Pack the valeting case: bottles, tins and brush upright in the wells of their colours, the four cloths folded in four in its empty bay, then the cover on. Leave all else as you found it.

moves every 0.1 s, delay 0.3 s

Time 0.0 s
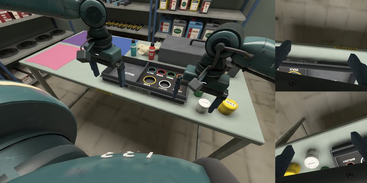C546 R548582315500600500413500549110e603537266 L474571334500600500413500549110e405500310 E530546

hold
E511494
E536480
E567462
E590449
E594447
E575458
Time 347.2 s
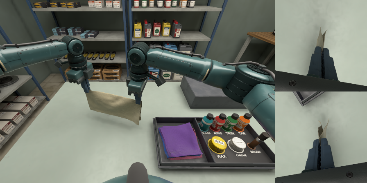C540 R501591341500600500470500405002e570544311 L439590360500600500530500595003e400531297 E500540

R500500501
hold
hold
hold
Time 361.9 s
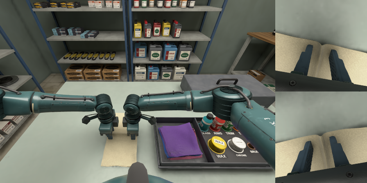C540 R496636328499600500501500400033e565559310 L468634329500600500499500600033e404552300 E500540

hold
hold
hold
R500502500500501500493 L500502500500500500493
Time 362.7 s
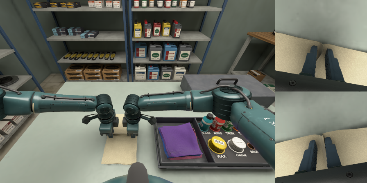C540 R496636329500600501500501400017e565559310 L468634329499600500499500600017e404552300 E500540

hold
R501502500500500500497 L499502500500500500497
hold
R501503500 L499503500500500500503
hold
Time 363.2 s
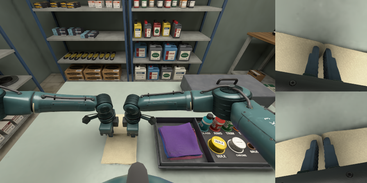C540 R496636329499600501501501400011e565559310 L468634329500600500499500600007e404552300 E500540

R501503500499500499497 L499502500500500500497
L499502500500500500497
R501503500499500500497
R501503500500500500500 L499502501499500500497
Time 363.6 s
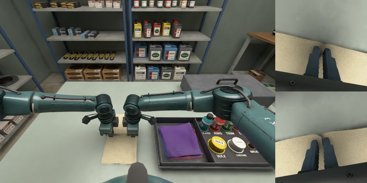C540 R496636329499600501501501400009e565559310 L468634329500600500499500600009e404552300 E500540

R501504499500500500497
L499502500500500501500
L499502500500500501504
hold
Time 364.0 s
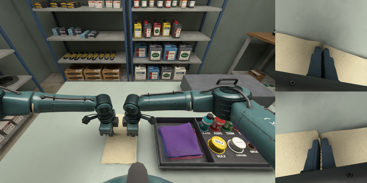C540 R496636329499600501501501400004e565559310 L468634329500600500499500600003e404552300 E500540

hold
R501502500499500499504
hold
hold
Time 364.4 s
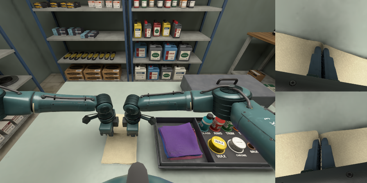C540 R496636329499600501501501400004e565559310 L468634329500600500499500600003e404552300 E500540

R501502500500500500500
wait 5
R501497500e501494501 L499497500e500494501
R501491500 L499491500
R501486500 L499486500
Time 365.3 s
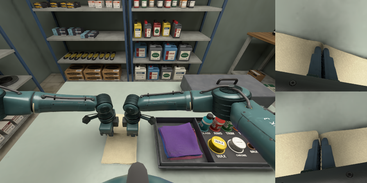C540 R496636329500600501501501400004e565559310 L468634329500600500499500600003e404552300 E500540

R501485499 L499485500
R500486500 L500486500
R500489500499500499500 L500489500
R501493500 L500493501
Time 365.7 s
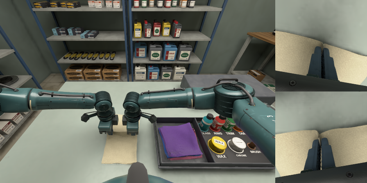C540 R496631328500600501501501400004e566555310 L468629329500600500499500600003e404549300 E500540

hold
L500500500
hold
hold
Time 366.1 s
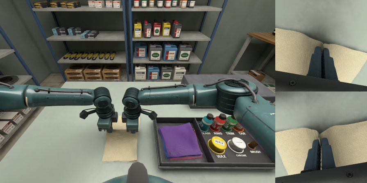C540 R496628328500600500501500400004e566554311 L468626329500600500499500600003e403548299 E500540

hold
R500494500 L500494500
R500487500 L500487500
R500480500 L500480500
R500476500 L500476500500499500500
R500473500 L500473501
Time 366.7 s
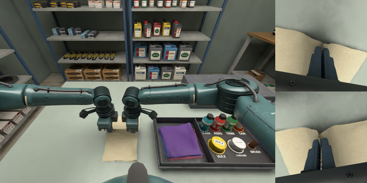C540 R496625328500600500501500400004e567552311 L468623329500600500499500600003e403546299 E500540

R500474500 L500473500500500500500
R500474500e502484501 L500473500e497485498
R500474500e502483501 L500473500e498485499
R500473500500500500500 L500474500500500500500e498485498
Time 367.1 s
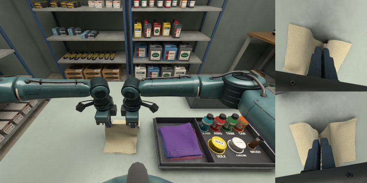C540 R496614329500600500501500400004e568547311 L468612329500600500499500600003e401542299 E500540

R500473500 L500474500
R500474500 L499473500
R500473500 L500473500
R500474500e502483499 L500474500
